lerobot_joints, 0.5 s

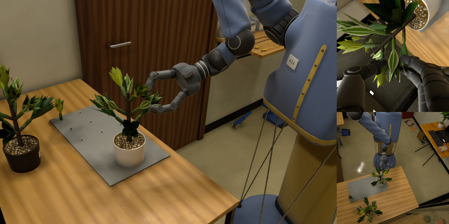R joints 136 4 -131 136 -72 -49 85, 737 -6 269, 92 8 -37, -32 69 -65, 29, tips 0 -25 176, 15 26 178, -15 27 178. Torso joints 625. Base. Camera 1019 827 772, -33 -78 -53, -93 36 4
{"j1.pos": 135.9, "j2.pos": 4.2, "j3.pos": -130.7, "j4.pos": 136.2, "j5.pos": -72.3, "j6.pos": -48.5, "j7.pos": 85.2, "grip.pos": 19, "thumb_x.pos": 0.0, "thumb_y.pos": -25.3, "thumb_z.pos": 176.2, "index_x.pos": 15.2, "index_y.pos": 26.0, "index_z.pos": 178.5, "middle_x.pos": -15.2, "middle_y.pos": 27.2, "middle_z.pos": 178.2, "t1.pos": 624.7, "forward.pos": 0.0, "left.pos": 0.0, "turn_left.pos": 0.0}

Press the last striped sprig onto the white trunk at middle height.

{"j1.pos": 135.9, "j2.pos": 4.2, "j3.pos": -130.6, "j4.pos": 136.1, "j5.pos": -72.3, "j6.pos": -48.4, "j7.pos": 85.1, "grip.pos": 31, "thumb_x.pos": 0.0, "thumb_y.pos": -35.2, "thumb_z.pos": 176.3, "index_x.pos": 15.2, "index_y.pos": 34.5, "index_z.pos": 177.6, "middle_x.pos": -15.2, "middle_y.pos": 34.6, "middle_z.pos": 177.3, "t1.pos": 624.7, "forward.pos": 0.0, "left.pos": 0.0, "turn_left.pos": 0.0}
